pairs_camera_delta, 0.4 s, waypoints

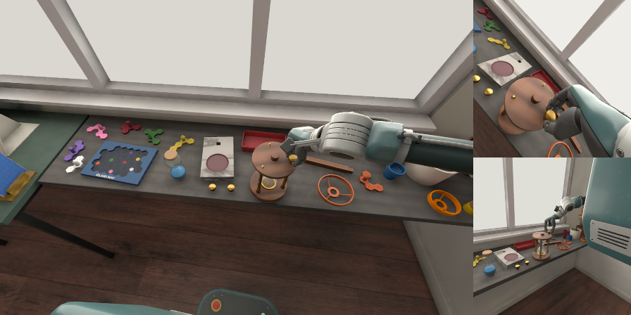R 164 1 584, -1 61 79, -19 -78 60, 19, tips 16 30 124, 24 63 126, 7 64 125, -10 40 59, -21 40 53. Base. Camera 665, 0 -60 -80

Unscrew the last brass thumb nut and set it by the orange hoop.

position x=-1 y=-1 z=+1 rotation rx=-1.2 ry=-25.5 rz=-30.0 grip=-15 thumb thumb_x=-1 thumb_y=+11 thumb_z=-3 index index_x=-1 index_y=-6 index_z=-2 middle middle_x=+0 middle_y=-4 middle_z=-1 ring ring_x=-1 ring_y=+2 ring_z=-2 little little_x=+0 little_y=+1 little_z=-2
